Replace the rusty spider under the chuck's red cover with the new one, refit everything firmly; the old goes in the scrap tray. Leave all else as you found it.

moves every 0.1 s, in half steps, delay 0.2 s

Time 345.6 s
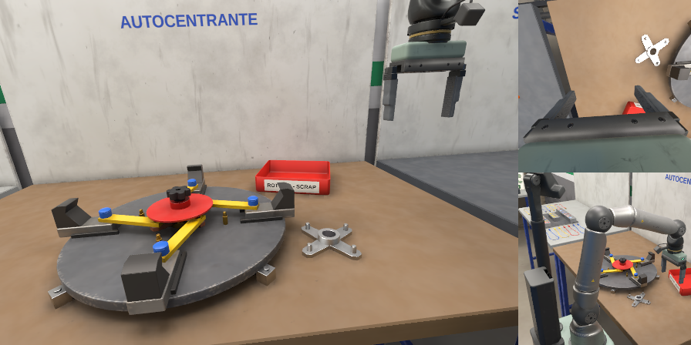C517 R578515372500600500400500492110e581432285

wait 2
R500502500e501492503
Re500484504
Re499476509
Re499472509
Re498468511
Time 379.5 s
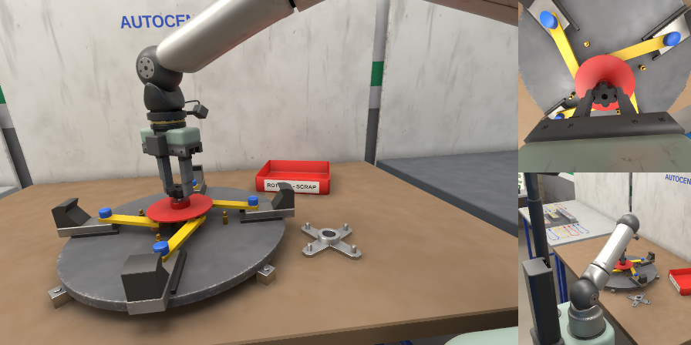C517 R459546368500600500596500473042e539460338

R500500500500460500500
hold
hold
hold
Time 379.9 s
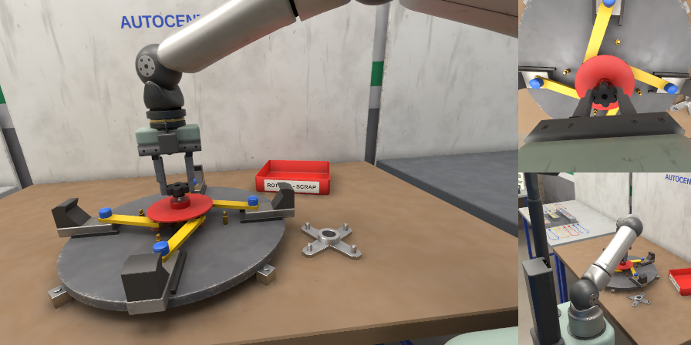C517 R459546369500600500597500523042e540462340

R500478500
R502458504
R523466528
R541490555
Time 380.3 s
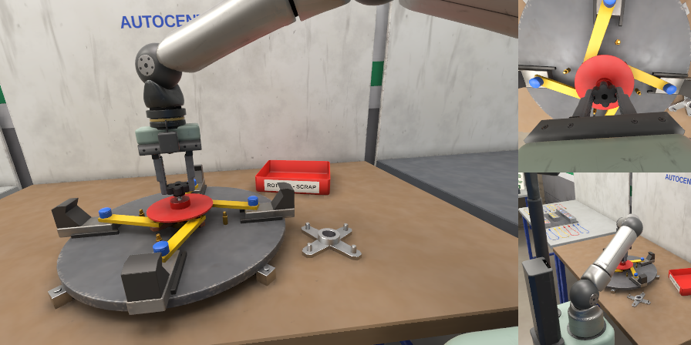C517 R459541369500600500597500523042e541460339

R553510574e536518529
R557522576
R557526579501500503500
R555526578
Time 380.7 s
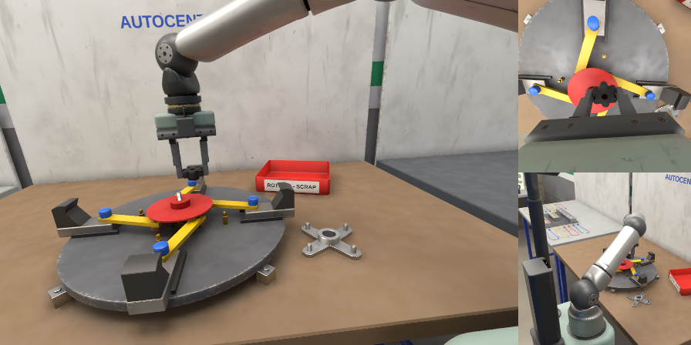C517 R470542383500600500597500523042e548463344

R554532573500500500500
R547536561501500498500
R526538534
R509536512
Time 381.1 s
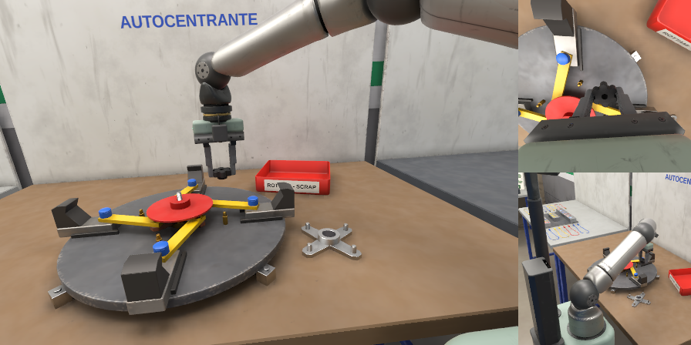C517 R480548398500600499597501523042e554469349

R500542500
R498546499
R498536499
R500520500
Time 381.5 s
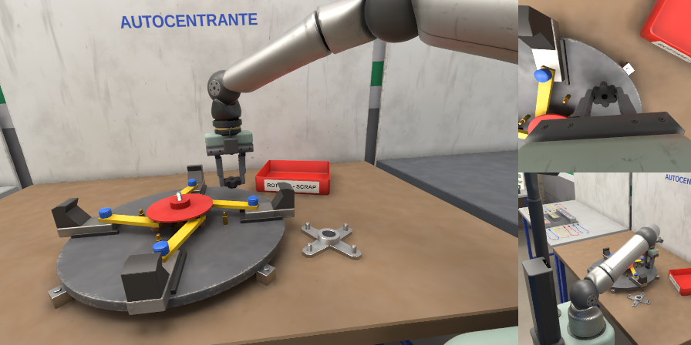C517 R482557401500600500597500523042e553473351

R501508498
hold
R500502500
hold
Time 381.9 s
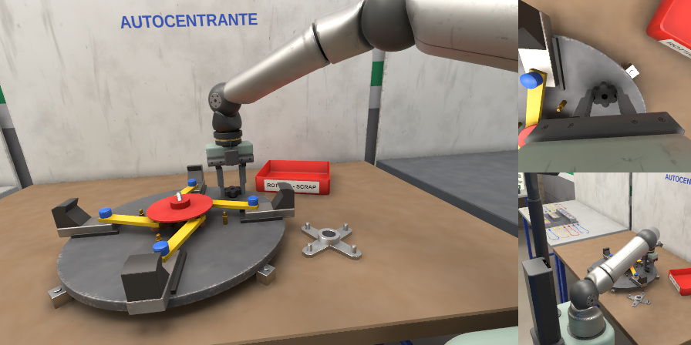C517 R482561401500600500597500523042e553474351

R500502500500500500516
hold
hold
hold
R500492500
